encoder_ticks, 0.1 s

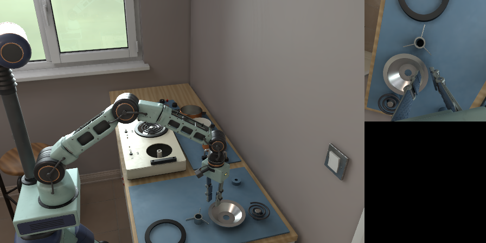R joints 4 49 -13 70 11 62 -51, 633 -115 72, 0 0 -100, -56 83 0, 30. Torso joints 353. Base. Camera 253 -1064 1009, 22 84 -49, 97 -25 0
2088,2606,1905,2848,2169,2753,1468,30,353,0,0,2048

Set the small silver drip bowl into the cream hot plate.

2088,2615,1907,2850,2170,2742,1470,30,353,0,0,2048
